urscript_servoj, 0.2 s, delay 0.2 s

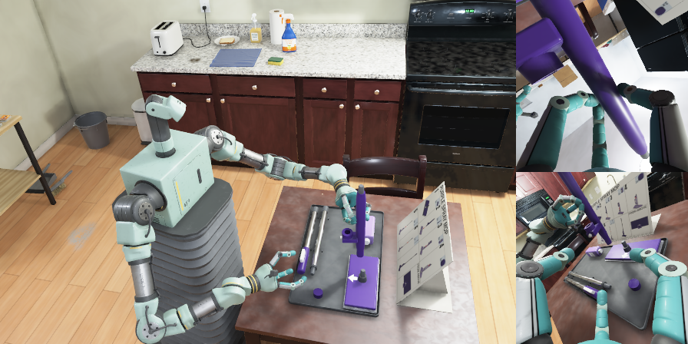R joints 18 32 -47 113 -140 19 -40, 480 12 953, 57 81 -12, 29 -34 -89, 90, tips 0 -53 146, 46 27 146, -46 27 146. L joints 30 38 -15 85 -88 57 10, 632 228 1049, 61 -79 -12, 79 60 5, 21, tips 0 33 146, 6 -9 140, -5 -9 140. Torso joints 439. Base. Camera 941 -944 2166, -41 69 -59, 89 46 -8
servoj([0.3101, 0.5536, -0.8255, 1.9680, -2.4508, 0.3371, -0.7051]) # right
rq_move(94) # right
set_thumb([0.000, -0.053, 0.146]) # right
set_index([0.046, 0.027, 0.146]) # right
set_middle([-0.046, 0.027, 0.146]) # right
servoj([0.5246, 0.6630, -0.2658, 1.4760, -1.5275, 0.9935, 0.1724]) # left
rq_move(218) # left
set_thumb([0.000, 0.033, 0.146]) # left
set_index([0.006, -0.009, 0.140]) # left
set_middle([-0.005, -0.009, 0.140]) # left
set_torso([0.439])
set_base([0.000, 0.000, 0.0000])

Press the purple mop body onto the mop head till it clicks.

servoj([0.3091, 0.5535, -0.8251, 1.9688, -2.4514, 0.3372, -0.7052]) # right
rq_move(93) # right
set_index([0.045, 0.027, 0.147]) # right
set_middle([-0.045, 0.027, 0.147]) # right
servoj([0.4958, 0.5570, -0.1812, 1.3837, -1.4018, 1.0008, 0.0132]) # left
rq_move(209) # left
set_thumb([0.000, -0.018, 0.111]) # left
set_index([-0.010, 0.021, 0.117]) # left
set_middle([0.009, 0.020, 0.120]) # left
